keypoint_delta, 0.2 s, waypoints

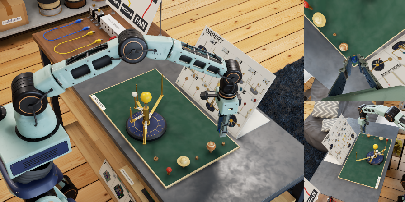R 274 1147 1086, 1 100 -1, -15 1 99, 21. Base. Camera 1242, 0 68 74, 100 -1 0

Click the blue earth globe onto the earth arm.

R416463509491500521508499481 B500500500
